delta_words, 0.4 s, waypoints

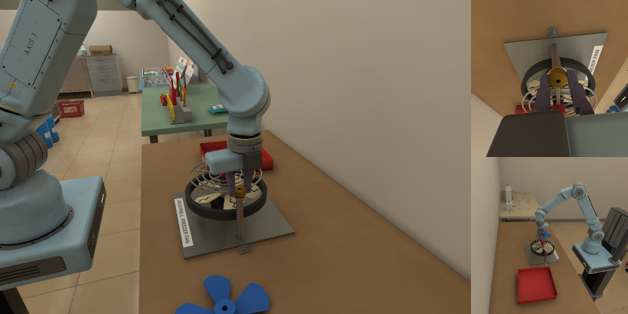R 15 289 484, 0 100 0, -91 0 -41, 25. Base. Camera 429, -1 41 91, 100 2 0

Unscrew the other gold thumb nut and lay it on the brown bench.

R left 10 up 1 away 8 ccw 55 tipright 1 close 9 B500500500
